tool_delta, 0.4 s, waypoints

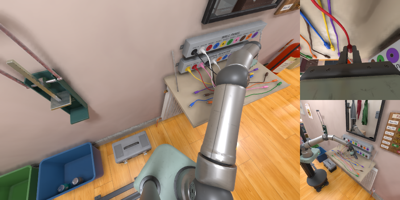R 634 545 604, 48 82 32, -55 0 84, 12. Camera 1476, 0 85 52, 100 0 0

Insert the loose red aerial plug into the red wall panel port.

R540519391468500454488
